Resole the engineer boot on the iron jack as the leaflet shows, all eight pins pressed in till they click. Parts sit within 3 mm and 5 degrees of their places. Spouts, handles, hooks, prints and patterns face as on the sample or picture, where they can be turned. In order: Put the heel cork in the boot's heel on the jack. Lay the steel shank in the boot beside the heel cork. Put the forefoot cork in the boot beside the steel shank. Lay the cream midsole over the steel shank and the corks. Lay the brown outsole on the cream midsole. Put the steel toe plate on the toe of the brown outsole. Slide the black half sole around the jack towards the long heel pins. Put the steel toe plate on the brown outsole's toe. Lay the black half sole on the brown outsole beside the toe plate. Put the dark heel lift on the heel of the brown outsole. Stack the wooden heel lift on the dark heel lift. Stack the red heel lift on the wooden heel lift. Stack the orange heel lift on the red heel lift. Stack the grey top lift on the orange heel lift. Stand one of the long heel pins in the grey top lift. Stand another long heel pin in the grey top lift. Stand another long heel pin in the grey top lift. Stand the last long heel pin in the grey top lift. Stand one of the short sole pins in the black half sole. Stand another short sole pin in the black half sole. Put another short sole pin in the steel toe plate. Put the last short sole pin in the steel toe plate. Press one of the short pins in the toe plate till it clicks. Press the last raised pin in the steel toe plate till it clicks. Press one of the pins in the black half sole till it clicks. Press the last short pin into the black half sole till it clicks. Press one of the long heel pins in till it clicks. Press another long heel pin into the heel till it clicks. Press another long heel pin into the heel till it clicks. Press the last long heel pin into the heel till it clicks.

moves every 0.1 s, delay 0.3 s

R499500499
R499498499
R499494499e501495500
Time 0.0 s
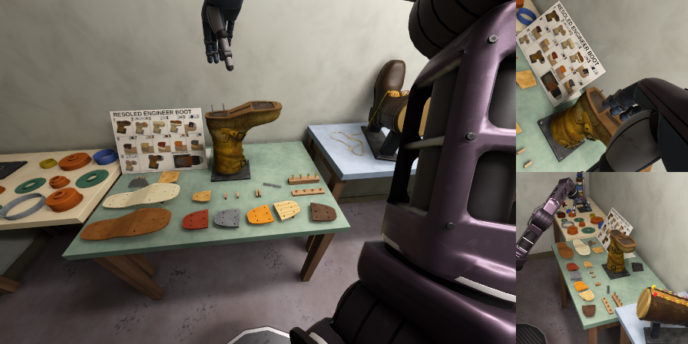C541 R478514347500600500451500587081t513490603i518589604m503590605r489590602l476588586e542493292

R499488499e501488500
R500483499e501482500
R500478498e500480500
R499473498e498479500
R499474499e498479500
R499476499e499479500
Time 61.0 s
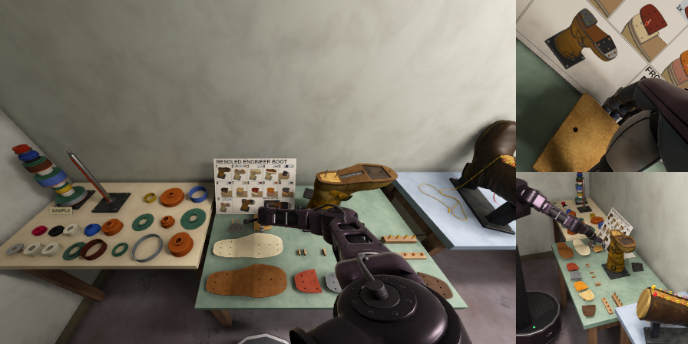C541 R502677363500600500502500600075t513489603i517577605m504576605r490575602l477571592e550600307

R513444499e528470502
R516445498501500500500e528470499
R518447499
R520447499501500501500
R522449500
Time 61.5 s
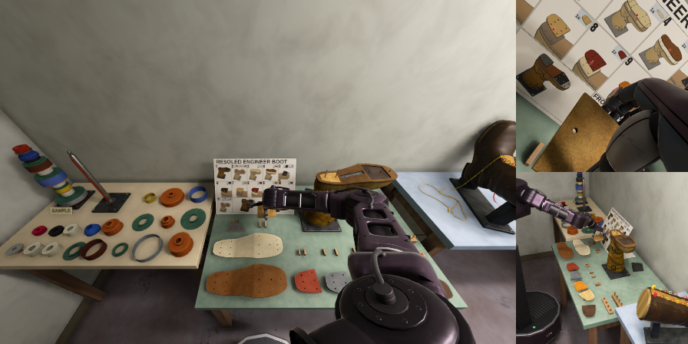C541 R506651363499600501502499600075t513489603i517576605m504576605r490575602l477571592e562586309

R525450501
R527451501500500501500
R530453501
R533456502
R536458503501500500500t500510503i500492501
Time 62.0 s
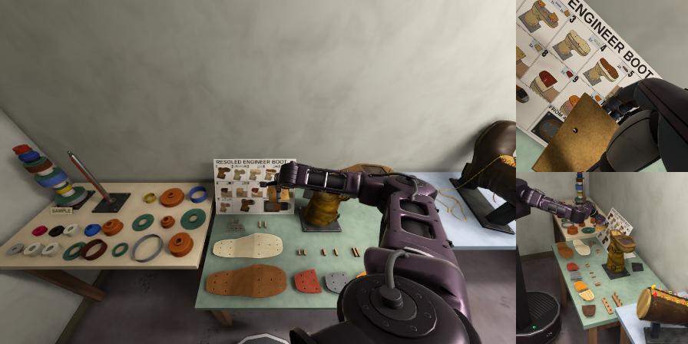C541 R518624363498600502501498600075t512489603i517576605m504576605r490575602l477571592e576572306

R540461504
R543465505
R546471505
R548475506499500499500
R551481506
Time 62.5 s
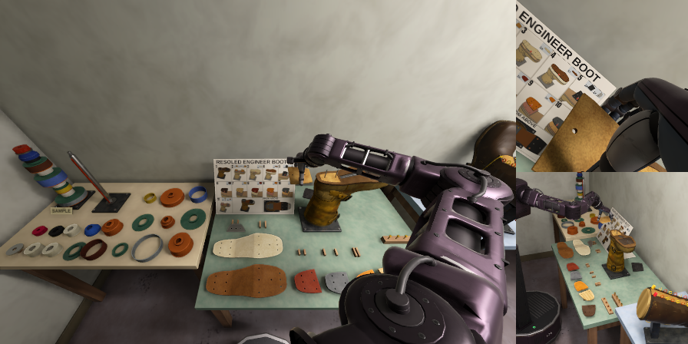C541 R537603365497600503502497600075t512489603i518576605m504576605r490575602l477571592e588559296

R553486506
R553492505499500499500e509493484
R555496505e507498487
R554501505e505498490
R554505505499500498500
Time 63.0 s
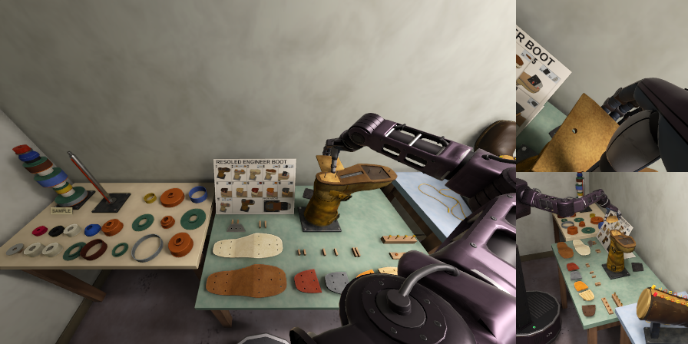C541 R563592368498600502501498600075t512489603i518576605m504576605r490575602l477571592e596550285

R553509504
R551512504
R550514503
R545515502
R533514501
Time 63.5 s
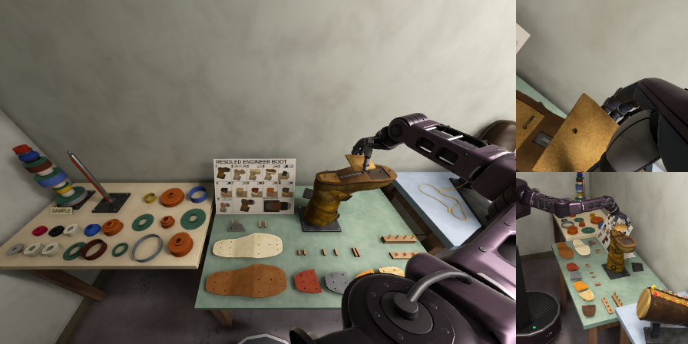C541 R592595370499600500501500600075t512489603i518576605m504576605r490575602l477571592e598549280

R520511500
R508506500
hold
hold
hold
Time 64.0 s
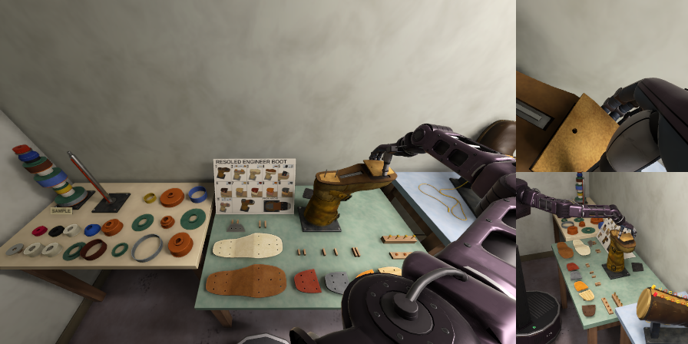C541 R610602371499600500501500600075t512489603i518576605m504576605r490575602l477571592e596551283

hold
hold
hold
R498499499
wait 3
R499502503497501499500
R499505505494501498500
R498507504495501498500
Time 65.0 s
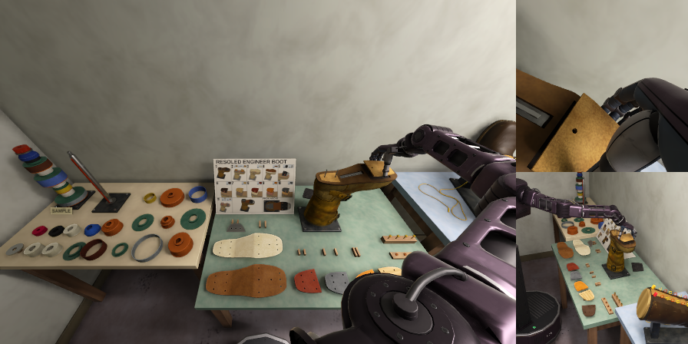C541 R610602371500600500501500600075t512489603i518576605m504576605r490575602l477571592e596551283

R498507502497501498500
hold
hold
hold
Rt500507502i500494500m500499500r500499500
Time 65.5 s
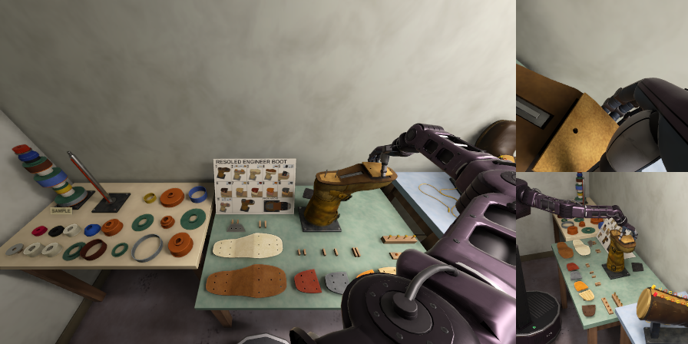C541 R610605372502600494503506600075t512488603i518576606m504576605r490575602l477571592e594553287

Rt500502501i500498500
Rt500499500i500501500m500501500r500501500l500501500
Rt500497499i500503500m500504500r500504500l500502500
Rt500496497i500505500m500506500r500506500l501504500
Rt500489493i500523493m500523494r500524494l500517493
Rt502485489i500523490m500524491r500525492l499524487
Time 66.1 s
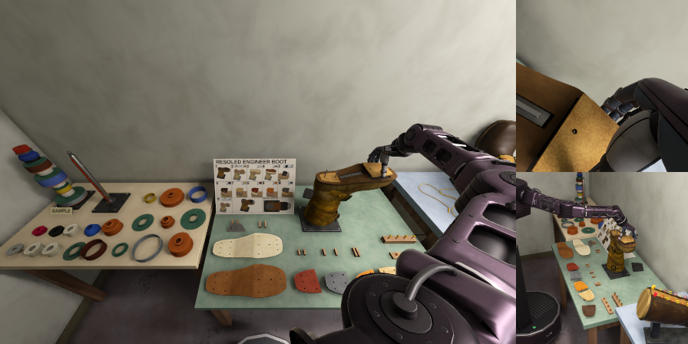C541 R610605373502600493503506600077t512487602i518577605m504576606r490575602l477571592e594553288

Rt500492494i500518491r500520492l499520488
Rt500499498l500511492
Rt499502501l500506495
Rt500501501
Rt500501501
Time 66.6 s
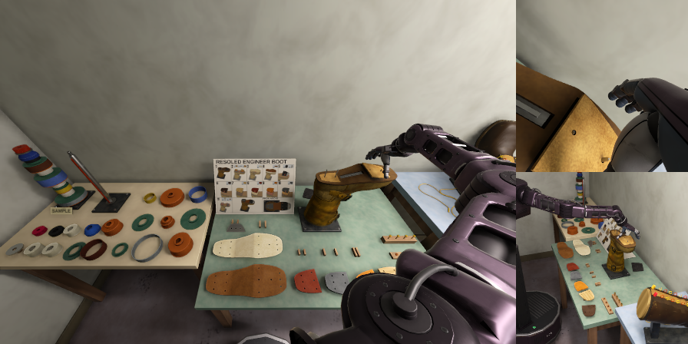C541 R610605373502600494503506600081t513473593i518601597m503602597r490602594l476595580e594553288

Rl500501499
hold
R499498499
R499489499
R498479498
R495474494
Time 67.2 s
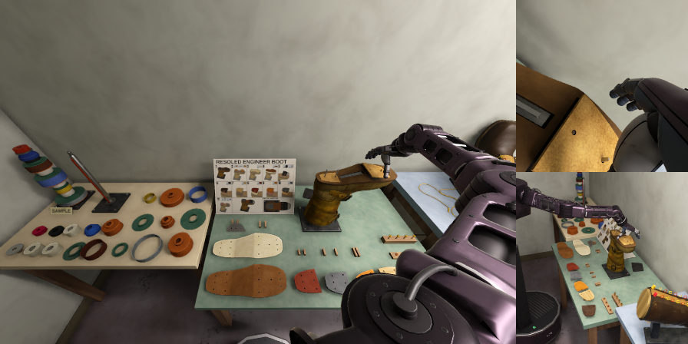C541 R610605372502600493503506600081t513476595i518603596m503603597r490603593l476600576e594553288

R491473489500500499500
R485470479499499498500
R481467470499499497500
R479468462498500496500
R478472457497500495500
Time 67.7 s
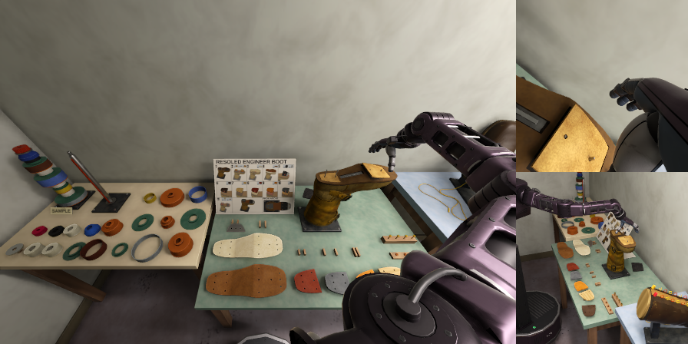C541 R608594369503600493503507600081t513476595i518603596m503603597r490603593l476600576e596551284

R479480452496500495500
R482489450496500495500e508488459
R485501451496500496500e506491459
R487513454497499496500
R488527460497499497500
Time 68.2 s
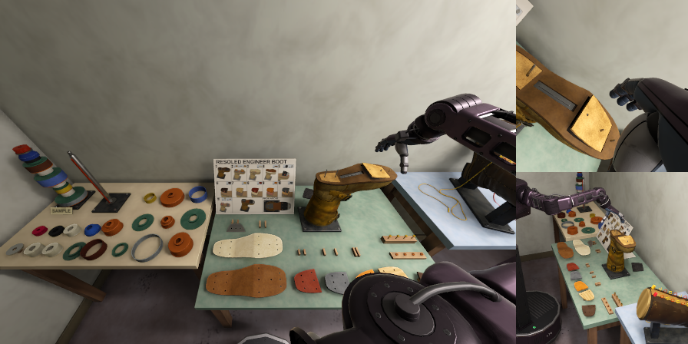C541 R598580349512599490503510599081t513476595i518603596m503603597r490603593l476600576e602541266

R488538467498500498500
R486546476
R484549485501500501500
R481550494502499501500e503515506
R478551500503499501500e503520515
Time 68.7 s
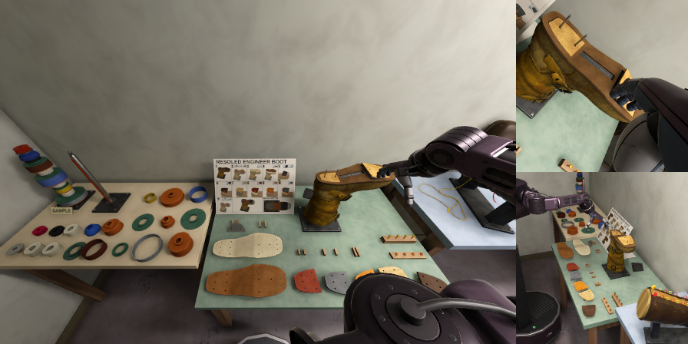C541 R592592328518597486504513599081t513476595i518603596m503603597r490603593l476600576e603538248

R474548505503500501500e503522521
R471546508504500501500
R468544511504499501500
R467542513504499501500
R467538514503500501500
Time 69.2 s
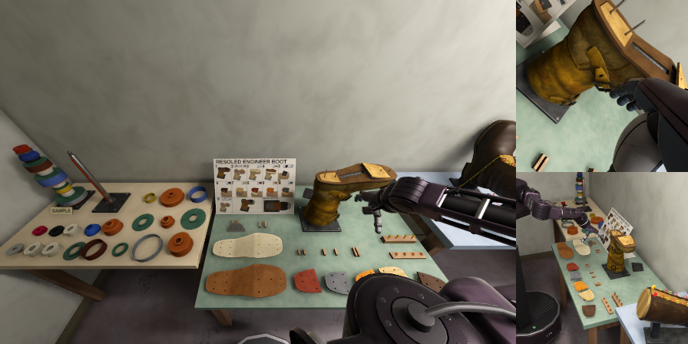C541 R582618327517598490503509600081t513476595i518603596m503603597r490603593l476600576e604545252

R468534514502500501500
R474526511502500500500
R482518507
R491508503
R497502501
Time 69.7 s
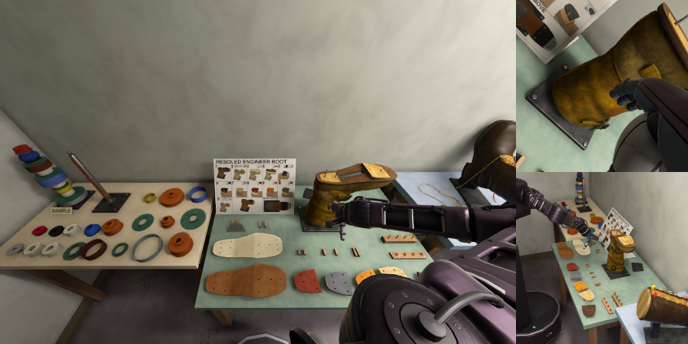C541 R566638333515599496502504600081t513476595i518603596m503603597r490603593l476600576e601555272

hold
hold
hold
hold
hold
hold
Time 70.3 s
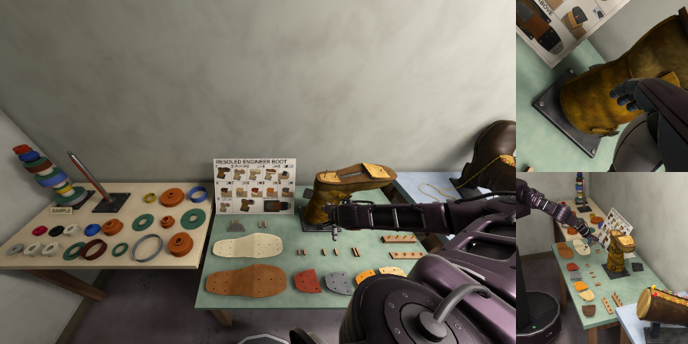C541 R563642335515599497502503600081t513476595i518603596m503603597r490603593l476600576e599557279

hold
B502503500
B508514500
R498500500 B516528500
B522539500
B526545501
B525543501
B521536500
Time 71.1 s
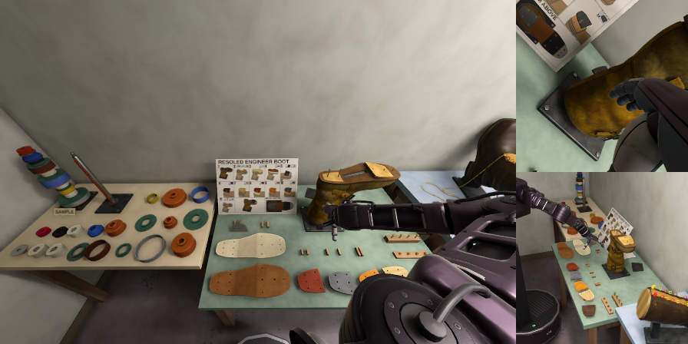C541 R561642335515599497502503600081t513476595i518603596m503603597r490603593l476600576e596557279

B513523500
B505509500
hold
hold
hold
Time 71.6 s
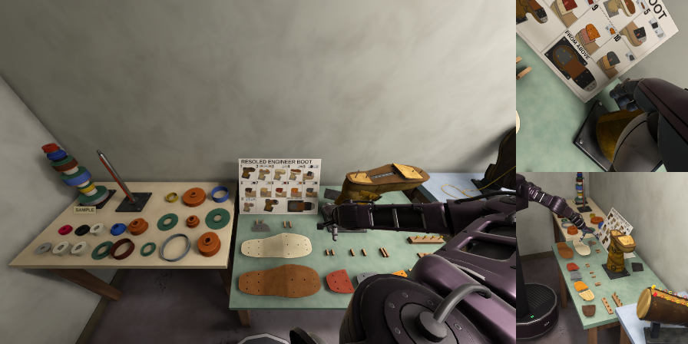C541 R564642335516599497502503600081t513476595i518603596m503603597r490603593l476600576e601557279

hold
hold
hold
hold
R499499500
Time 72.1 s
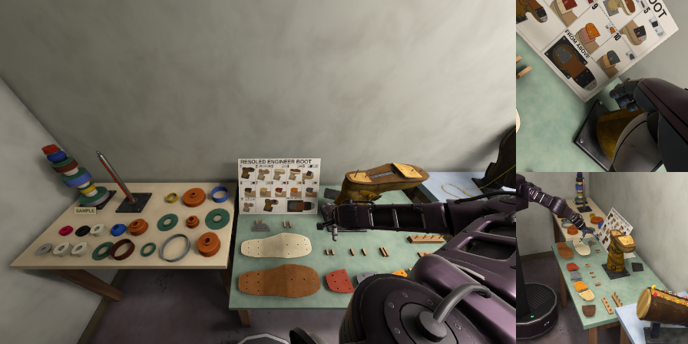C541 R563642335515599497502503600081t513476595i518603596m503603597r490603593l476600576e598557279

R499494500e500494500
R499486499e500486500
R499478499e501479499
R499473499e502478497
R499476500e501480497
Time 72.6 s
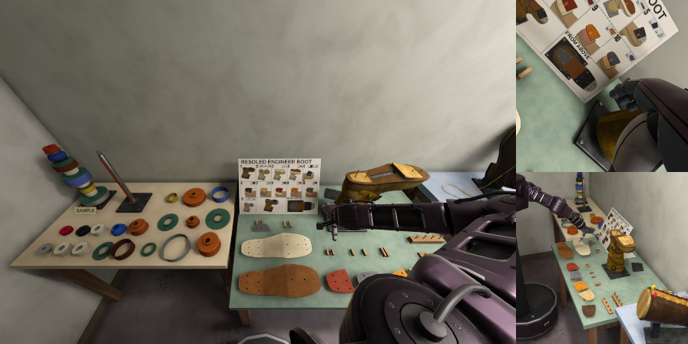C541 R563642335515599497502503600081t513476595i518603596m503603597r490603593l476600576e598557279

R499480500e500482499
R499481500e500481500
R499482500e499481502
R499489500e498484504
hold
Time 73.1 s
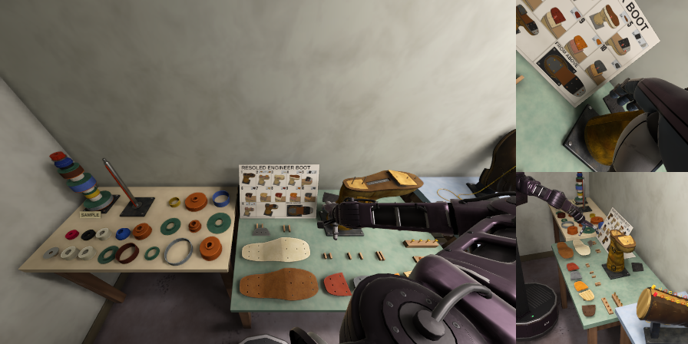C541 R563640335515599497502503600081t513476595i518603596m503603597r490603593l476600576e599557278

hold
hold
hold
R497500499
R489507500
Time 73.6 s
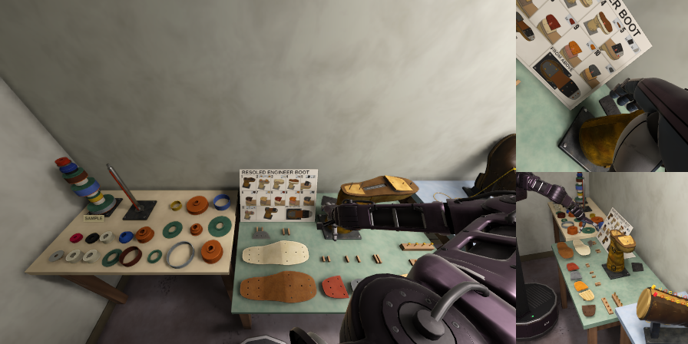C541 R563642335515599497502503600081t513476595i518603596m503603597r490603593l476600576e599557279

R479517500500500499500
R468527502501500498500
R461535501501499497500
R457539501501499496500
R455540499501500496500
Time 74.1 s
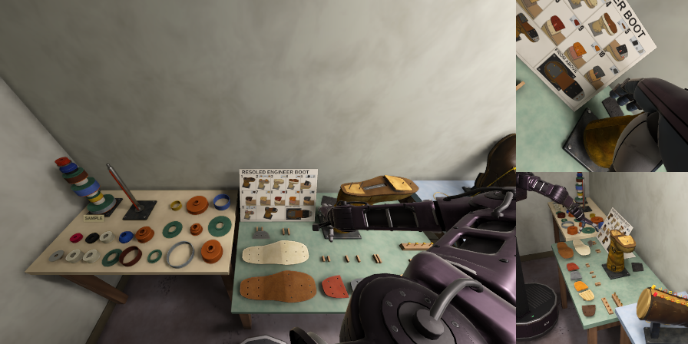C541 R559645335516599497502503600081t513476595i518603596m503603597r490603593l476600576e596558284

R454539497502500496500
R454538495501499496500
R455537493501499496500
R455535492500500497500
R460531493500500497500
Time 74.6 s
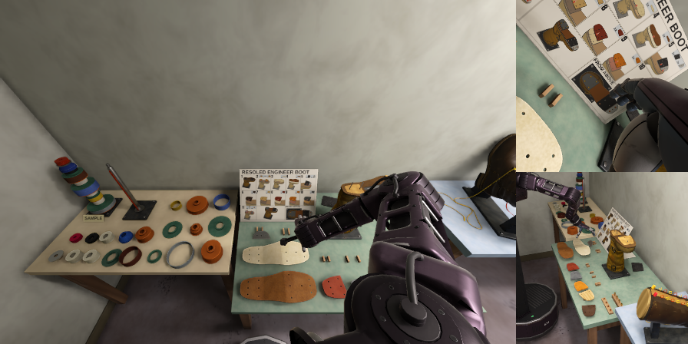C541 R538664335522598499502501600081t513476595i518603596m503603597r490603593l476600576e574572307

R467528494e460525502
R480523496
R491518497
R498510499
hold
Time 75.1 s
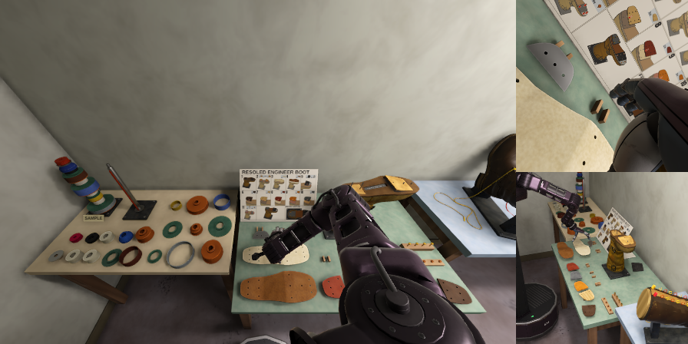C541 R517682333527596499501500600081t513476595i518603596m503603597r490603593l476600576e550589314

hold
R500499499
hold
hold
hold
hold
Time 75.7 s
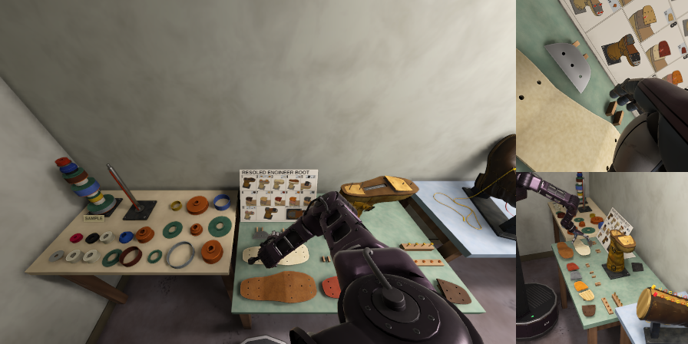C541 R515688332527596500501500600081t513476595i518603596m503603597r490603593l476600576e546593313

R500499499
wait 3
R500507500500500499500
R500514501
R500518500
R499517500
R500514500
R499509499
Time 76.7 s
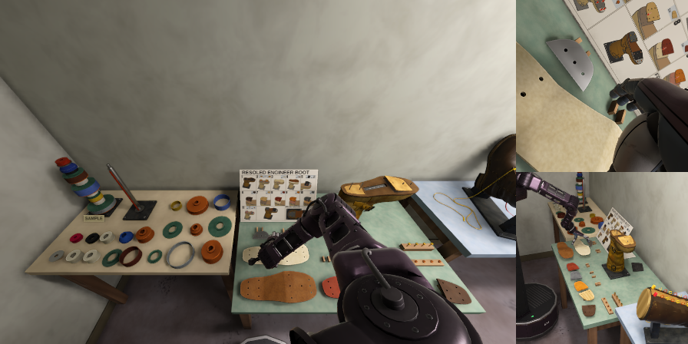C541 R515691332528596499501500600081t513476595i518603596m503603597r490603593l476600576e544595312

R500505499
hold
hold
hold
Rt500507505i500488508m500489508r500489507l501489509
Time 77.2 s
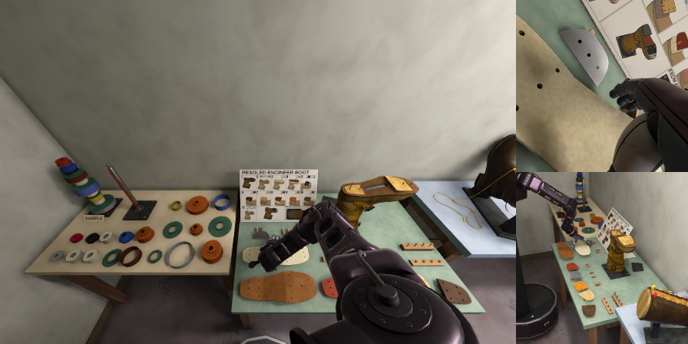C541 R515697332528596499501500600081t513476595i518603596m503603597r490603593l476600576e542599310

Rt500512508
Ri500486508m500488507r500489507l500489508
Ri500491504m500487503r500489504l500493504
Rt500509503i500495502m500499499r500499500l500496503
Rt500516505i500494502r501500500
Rt500524506i500493502m500502499r500502500
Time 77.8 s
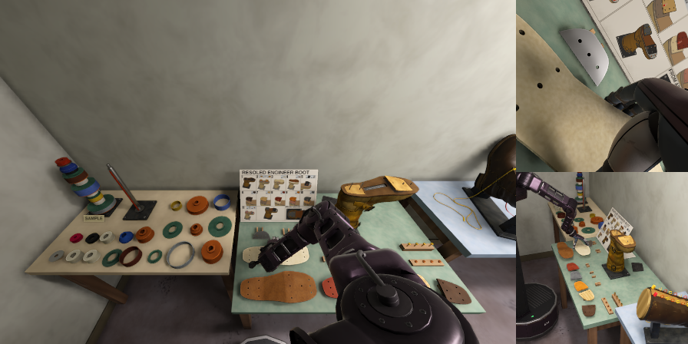C541 R515697333528596500501500600081t513483601i518593602m504593604r490594600l477590584e542599310

Ri500492503m500498501
Rt500520505i500490503m500497501r500497501
Rr500495501
hold
hold
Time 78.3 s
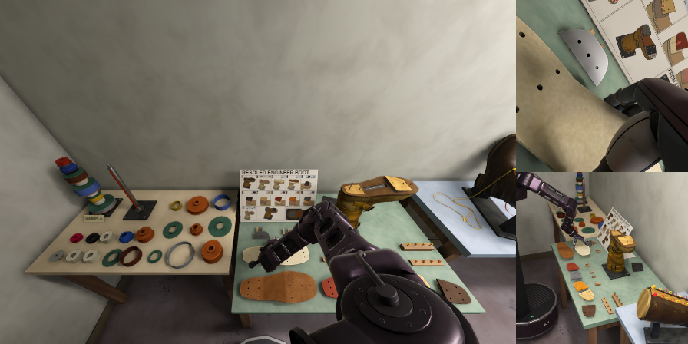C541 R515697333528596500501500600081t512486602i518593603m504591604r489595600l477586587e542599310

R499499499r501497501
R499498500
R500497500
R500496499
R499492499
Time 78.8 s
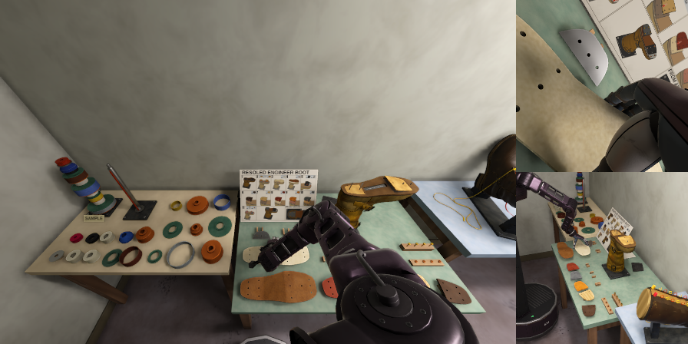C541 R515697332528596499501500600081t512486602i518592603m504591604r490594600l477585587e542599310

R499487499e504490506
R501479500e508485508
R503473501e513481508
R512468504t500517504i499491503m500496500r500497501e522477507
R521466506e530473505
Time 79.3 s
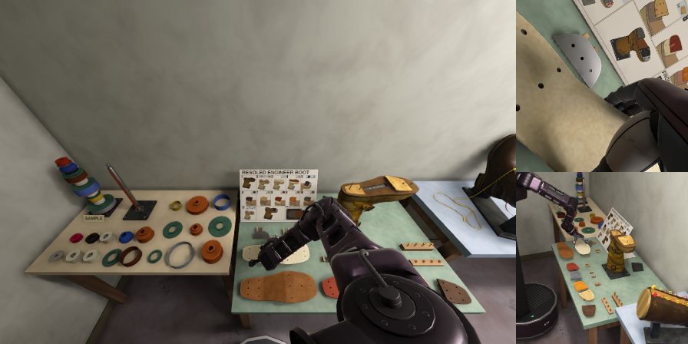C541 R515692333528596500501500600081t513486602i518592603m504591604r490594600l477585587e543597311

R529462507e537469501
R533459507e542466496
R535457505e545464491
R535456504499500500500e544465486
R534455503
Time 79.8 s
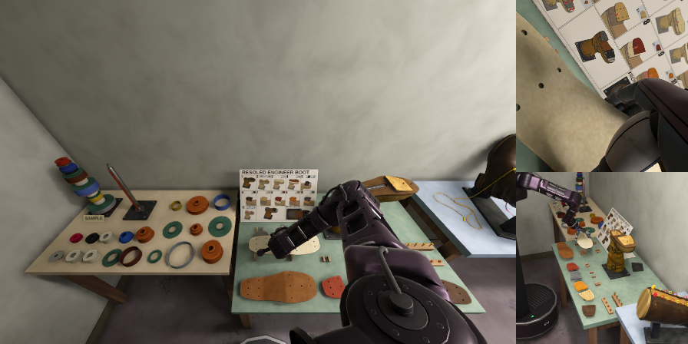C541 R525675335528596500501500600081t513486602i517592603m504591603r490594600l477585587e556584314

R534455503
R534456502
R534456502499501500500
R535457503
R535458503t499516504i500490503m500496501
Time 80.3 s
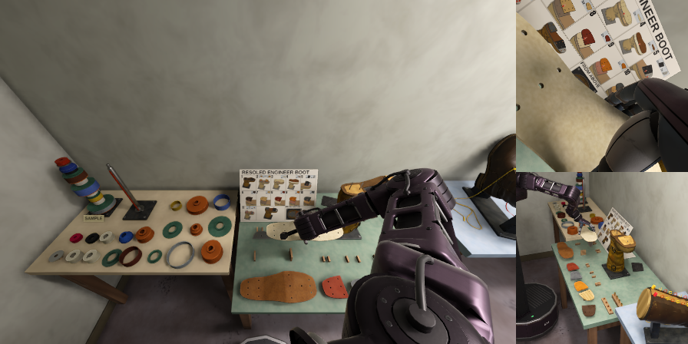C541 R543652337528596499501501600081t513486602i517592603m504591603r490594600l477585587e579566304

R536459504
R538460506
R540461508
R541463510e513497464
R542467513e509499473
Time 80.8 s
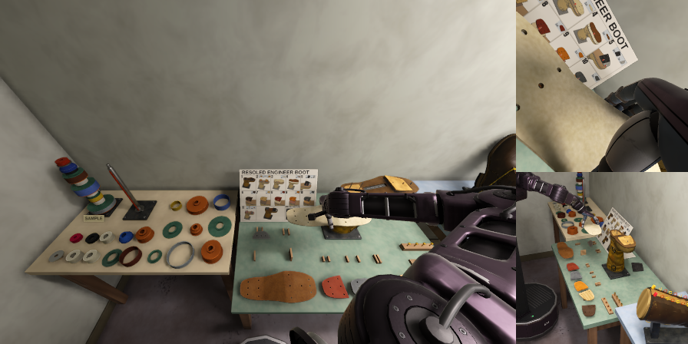C541 R562630339527596498502502600081t513486602i518592603m504591604r490594600l477585587e597557282

R543471516e506498481
R544475519501499499500e504497489
R545479522e502498497
R546484525t498516504m500496501
R545489528501500499500
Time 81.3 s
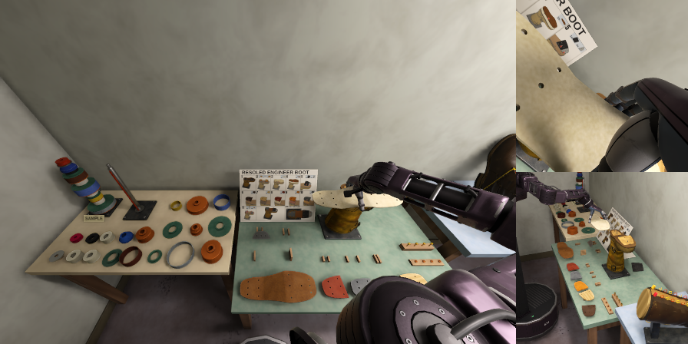C541 R584613346527596498502502600081t513486602i518591603m504591604r490594600l477585587e603556266

R544495530
R544500532501500499500
R540505531
R535509529
R524511521
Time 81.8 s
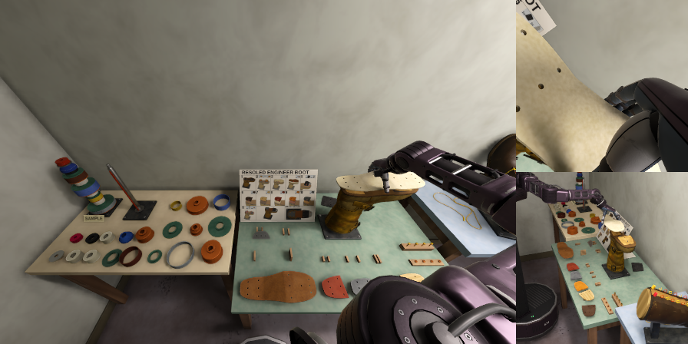C541 R608608359527596499501501600081t512486602i518591603m504591604r490594600l477585587e602554269

R513511513
R504507505
R500502500501500499500t500515504i500492503
hold
hold
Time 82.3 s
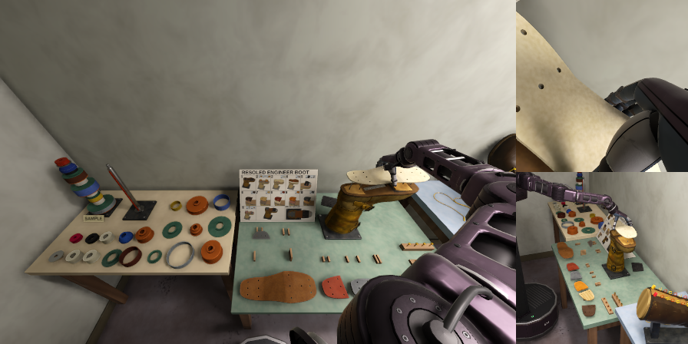C541 R623612370527596499501500600081t512486602i518591603m504591604r490594600l477585587e596556283

hold
hold
R497499500
R496499499
R496499499
hold
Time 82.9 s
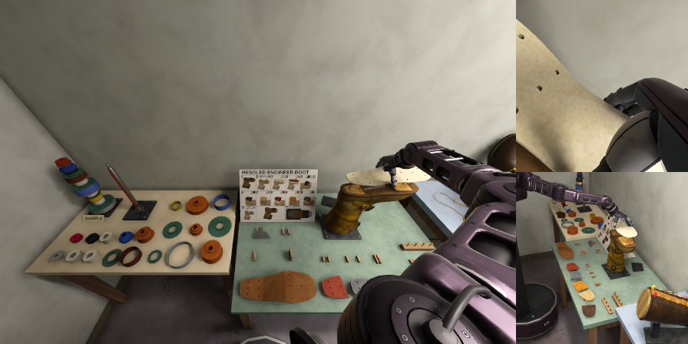C541 R623613370528596500501500600081t512485602i518592603m504591604r490594600l477585587e596556284

hold
R498510499499500501500
R498521499
R498526500499500501500
R498527500
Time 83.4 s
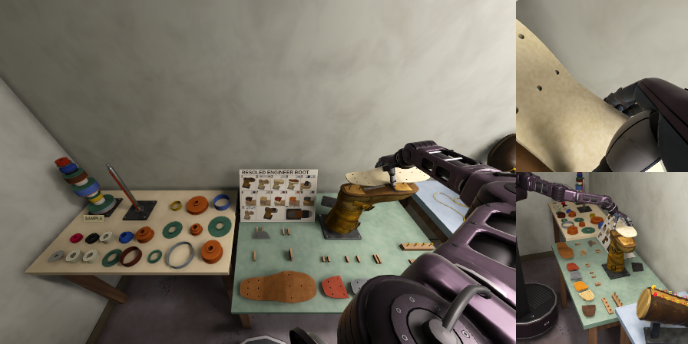C541 R622613371528596500501500600081t512485602i518592603m504591604r490594600l477585587e596556284

R498522499
R498516499t501515504m499495501
hold
R498502499
hold
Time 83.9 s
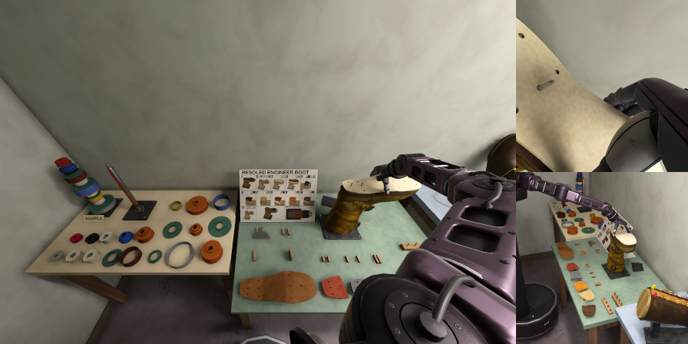C541 R622625371526596498501501600081t512485602i518592603m504591604r490594600l477585587e593558288

R498499499500500500500
hold
R499500499
R499502499
R498503498
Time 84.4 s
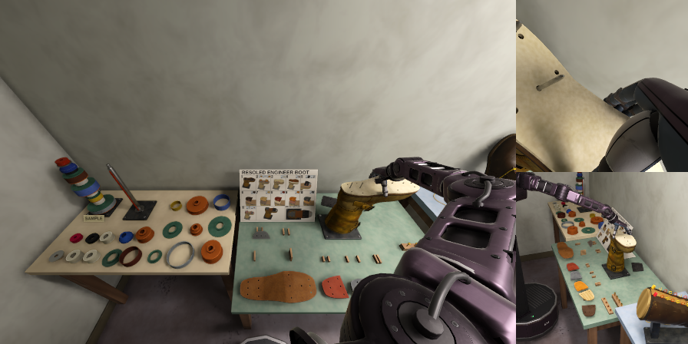C541 R622627371526596499501501600081t513485602i518592603m503591604r490594600l477585587e593558289

hold
hold
hold
R498499499500500500500
hold
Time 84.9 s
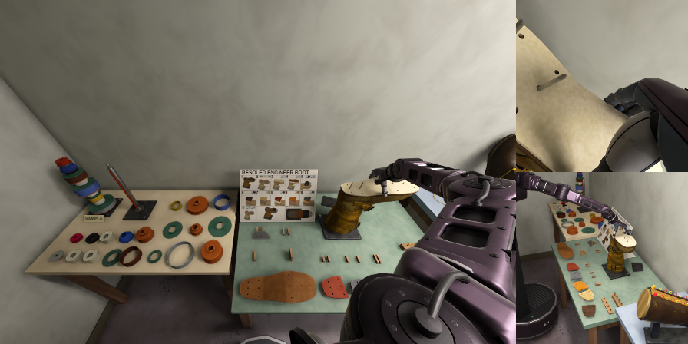C541 R622628371526596500501500600081t513485602i518592603m502591604r490594600l477585587e593558290

Rt499515504m502495501
hold
R498499499500500500500
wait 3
Rt499510503i499494502m500496501r500499501
Rt500503501i500498500m500499500r500499500
Rt500499499i500501499m500501499r500501499l500501499
Rt500497498i500504498m500504498r500503498l500503498
Rt499495497i500507496m500506497r500505497l500504497
